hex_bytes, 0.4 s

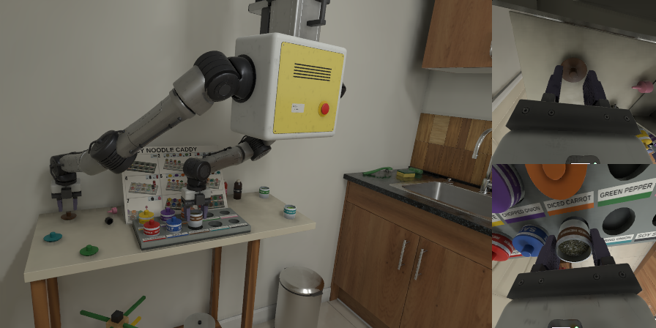R -148 466 1052, 0 100 0, 88 0 47, 51. L -638 488 1108, -8 99 15, 89 0 46, 36. Base. Camera 537, 2 24 97, 100 -8 0

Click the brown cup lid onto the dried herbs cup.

7FC80F9288007FF81B7F97DE8048FE80380E7F2E91800800800
